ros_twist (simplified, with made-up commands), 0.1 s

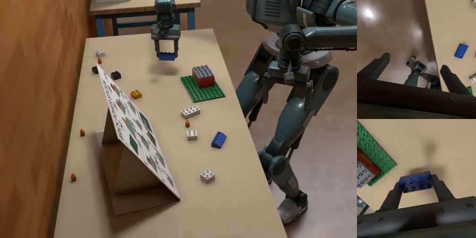R 365 -275 97, 0 0 -100, 72 -69 0, 62. L 370 379 199, 0 1 -100, 51 -86 -1, 110. Base. Camera 1271 1176 977, -45 -69 -58, -82 57 -4

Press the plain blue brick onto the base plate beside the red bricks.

right_twist: {linear: {x: -0.056, y: 0.234, z: 0.012}, angular: {x: -0.04, y: -0.06, z: 0.53}}
right_gripper: {position: 0.054}
left_twist: {linear: {x: 0.000, y: 0.000, z: 0.000}, angular: {x: 0.00, y: 0.00, z: 0.00}}
left_gripper: {position: 0.110}
cmd_vel: {linear: {x: 0.000, y: 0.000}, angular: {z: 0.00}}
